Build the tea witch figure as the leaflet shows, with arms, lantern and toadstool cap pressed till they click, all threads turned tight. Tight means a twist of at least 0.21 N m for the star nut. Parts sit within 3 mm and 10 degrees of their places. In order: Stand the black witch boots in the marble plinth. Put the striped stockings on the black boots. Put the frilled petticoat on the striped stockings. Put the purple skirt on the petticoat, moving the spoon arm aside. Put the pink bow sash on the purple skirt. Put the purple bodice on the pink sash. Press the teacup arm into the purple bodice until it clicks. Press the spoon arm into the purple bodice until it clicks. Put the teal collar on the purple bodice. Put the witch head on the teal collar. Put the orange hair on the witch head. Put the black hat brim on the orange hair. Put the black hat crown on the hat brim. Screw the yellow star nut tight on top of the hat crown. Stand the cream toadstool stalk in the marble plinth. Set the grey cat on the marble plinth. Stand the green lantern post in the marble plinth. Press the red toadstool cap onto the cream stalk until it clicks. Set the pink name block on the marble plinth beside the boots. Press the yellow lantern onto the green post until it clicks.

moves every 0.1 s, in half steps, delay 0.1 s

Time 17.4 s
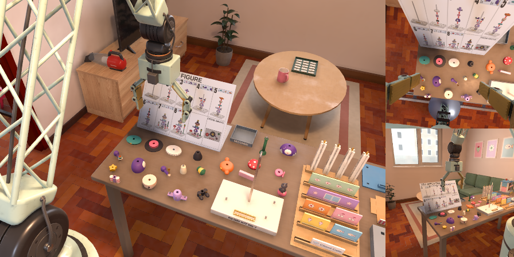C541 R478679471500600500592500462176e452499406

hold
R500504500
R500514500e500514500
R500530500e499530497
R500542500e500542500
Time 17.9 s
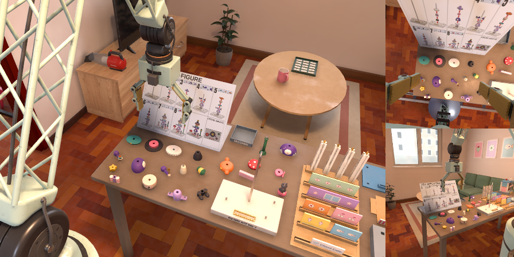C541 R478681471500600500592500462176e452500406

R500550500e501546505
R500550500e501544505
R500544500e502542501
R500538500e499540497
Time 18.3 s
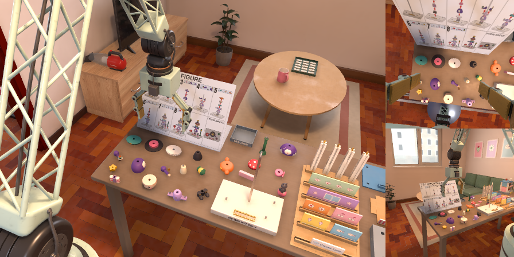C541 R478692472500600500592500462176e452510407

R500542500e500542500
R500542500e500542500
R500542500e500540500
R500538500e499538497
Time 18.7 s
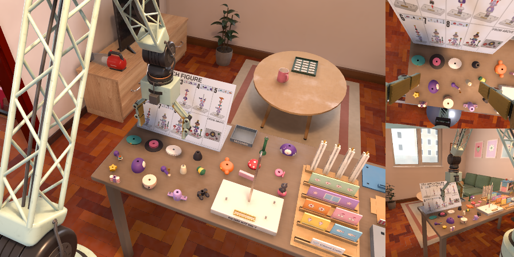C541 R478701472500600500592500462176e452519407

R500538500e499538497
R498540499e498540499
R500536500e499538495
R500524500e496530491
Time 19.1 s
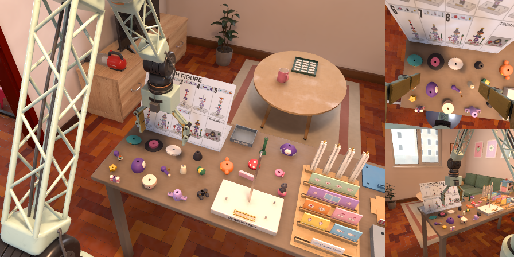C541 R477709472500600500592500462176e452528407

hold
hold
hold
hold
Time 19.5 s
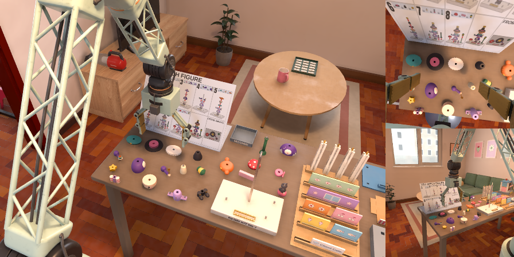C541 R477711471500600500592500462176e451531406

hold
R515504486494490503500
R531510470486480504460
R549516454478472506460
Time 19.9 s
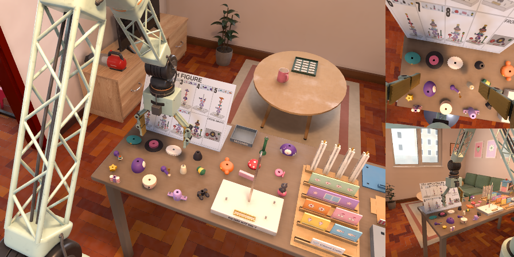C541 R478711470500600498594500465176e453532406

R557516445474464506460
R564520440469460505460
R564518437468460503460
R564520437467460497460
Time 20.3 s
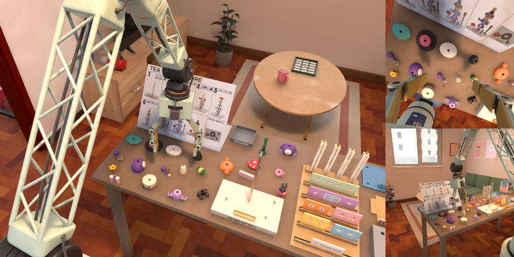C541 R492715457497598478600501493137e462537411

R559518437466460494460
R555518440468460491460
R555518437468458488468
R547516437469460487500
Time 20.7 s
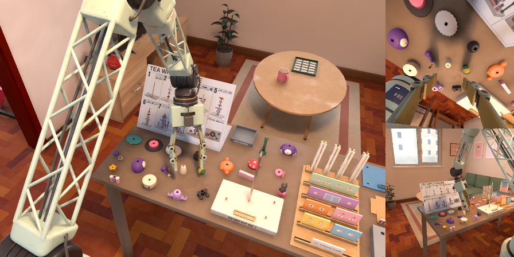C541 R505719444508591459597502522080e467544418

R541516445471462486500
R528512456477470487500
R519508471485480489500
R509504484492488493500
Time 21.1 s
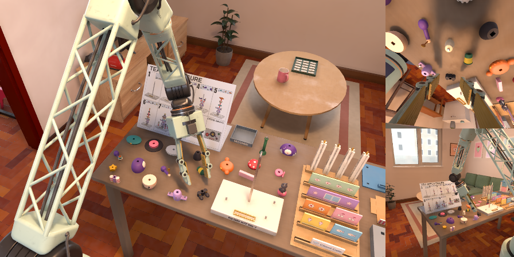C541 R512722434523583449590501543069e467549425

hold
hold
hold
R505514491
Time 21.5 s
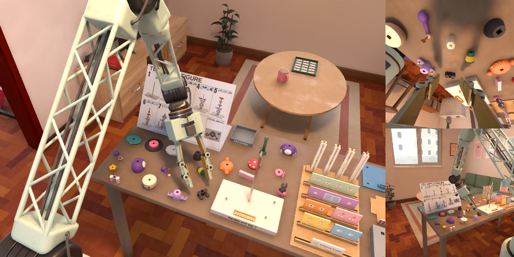C541 R513722432528580447588500548069e466550426

R510528483
R512534479
R510528478
R510524483
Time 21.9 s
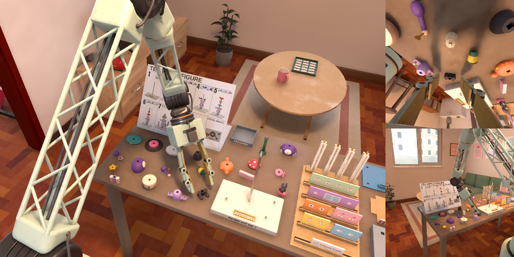C541 R515727429528580447588500548069e469553428

R507520488
R504510493
R501502498
hold
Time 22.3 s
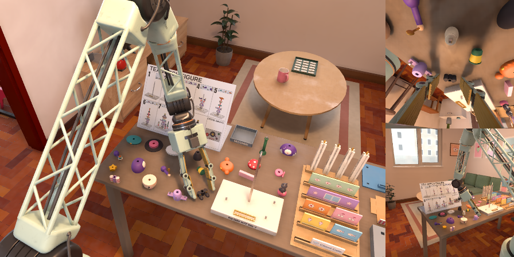C541 R516731426528580447588500548069e472555429

hold
R500500500500500500468
hold
hold
hold
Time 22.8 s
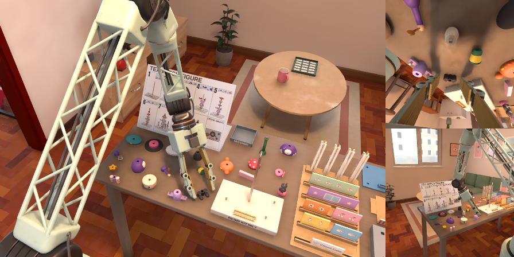C541 R516731426528580447588500548063e471555429

hold
hold
R500496500
R505474499500504500494
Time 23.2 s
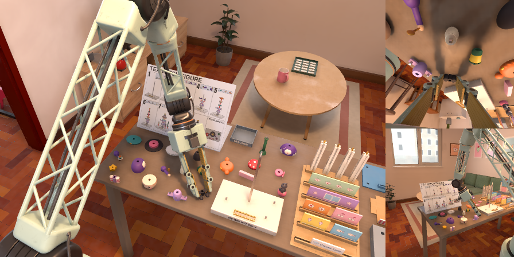C541 R516731426528580447588500548042e471555429

R512446500500508500500
R522420499500514500500
R533406496498522499500
R541402493497526501500
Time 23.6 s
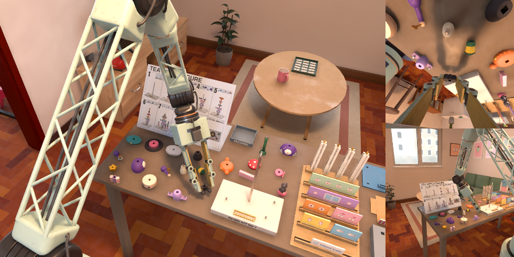C541 R519721426526581447590499543042e471548422

R546402496497528501500
R546402496496530500500
R547404495496532500500
R549404496494532499500
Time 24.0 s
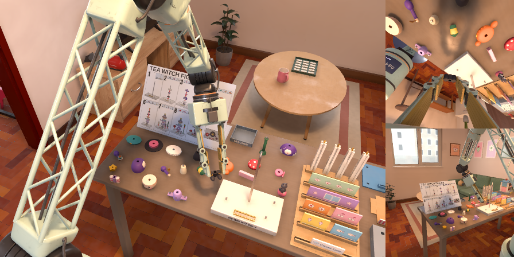C541 R528699425514581443597500524042e474541409

R550404494496530500500
R550406494496530500500
R551406492496532500500
R554410490496532500500
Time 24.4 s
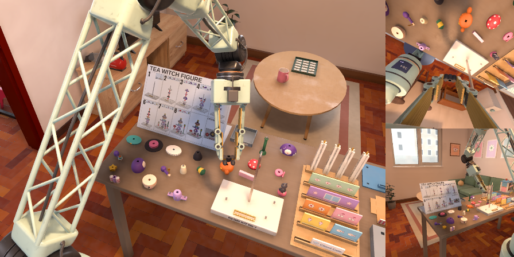C541 R538678424500581442600500501042e479538400

R561414482496534500500
R567430472496536500500
R572448463495534501500
R560474463495526501500
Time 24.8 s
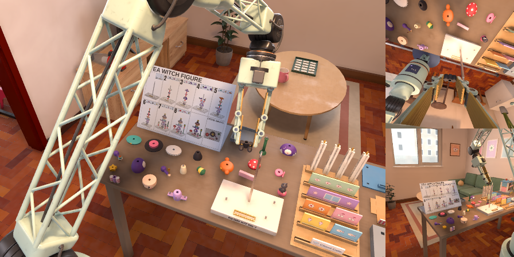C541 R551659421486581444597500475042e488538393

R543496469496516500500
R522504482497506498500
hold
hold
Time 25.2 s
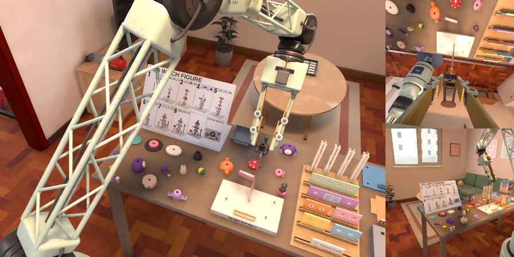C541 R561656414476580445592501462042e497542390

R499500502498500499500
R500500500
R500502500
R500508500
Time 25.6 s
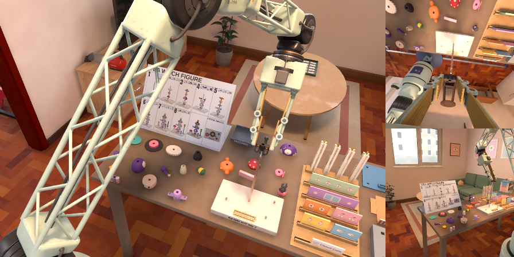C541 R560656414477580444593500462042e497542391

R502514501
R503522499
R500528500
R500532500
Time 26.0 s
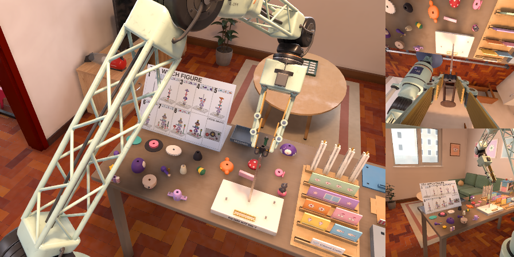C541 R561659414477580444592500462042e498543392

R500532500
R500534500
R500542500
R500562500
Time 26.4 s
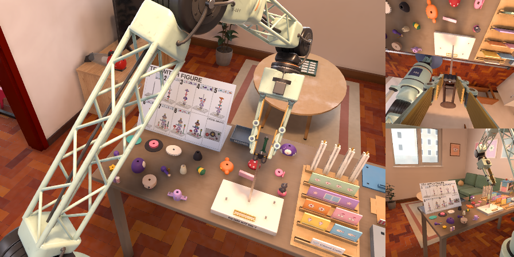C541 R561666414477580444592500462042e500545393

R499582502
R499590502
R500590500
R500594500
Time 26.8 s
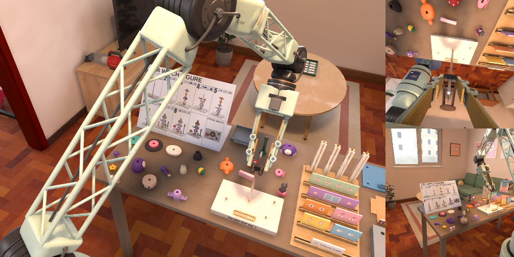C541 R561680414477579443592500462042e505551398

R500592500
R499592502
R500590500
R499586502
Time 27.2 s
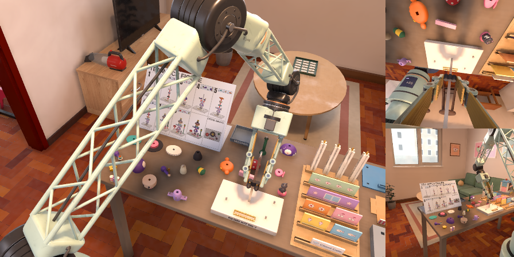C541 R561702414477579443592500462042e512560403

R500580500
R500562500
R500542500
R500528500
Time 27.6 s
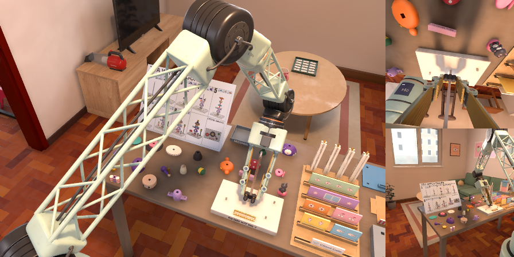C541 R561720414476579444592500462042e517569408

R500522500
R500512500
hold
hold
